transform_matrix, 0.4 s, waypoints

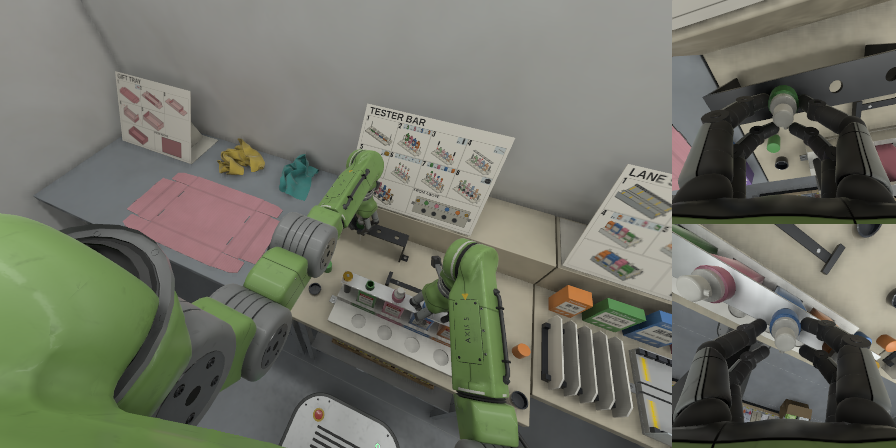R 427 -89 148, 0 1 -100, 51 -86 -1, 37, tips 18 -26 147, 18 26 147, -18 26 146, -18 -26 147. L 634 183 115, 0 0 -100, -26 -96 0, 27, tips 18 21 146, 18 -23 147, -18 -13 144, -18 14 144. Base. Camera 102 30 847, 55 24 -80, 40 -92 0
right matrix: 0.859 0.513 -0.003 0.427 0.513 -0.859 0.005 -0.089 0.000 -0.006 -1.000 0.148; gripper: 0.037; thumb: 0.018 -0.026 0.147; index: 0.018 0.026 0.147; middle: -0.018 0.026 0.146; ring: -0.018 -0.026 0.147
left matrix: 0.965 -0.263 0.002 0.634 -0.263 -0.965 -0.004 0.183 0.002 0.003 -1.000 0.115; gripper: 0.027; thumb: 0.018 0.021 0.146; index: 0.018 -0.023 0.147; middle: -0.018 -0.013 0.144; ring: -0.018 0.014 0.144
base: 0.000 0.000 0.000

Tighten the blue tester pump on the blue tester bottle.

left matrix: 0.965 -0.263 0.002 0.634 -0.263 -0.965 -0.004 0.182 0.003 0.003 -1.000 0.154; gripper: 0.012; thumb: 0.018 0.013 0.144; index: 0.018 -0.011 0.143; middle: -0.018 -0.008 0.143; ring: -0.018 0.010 0.143
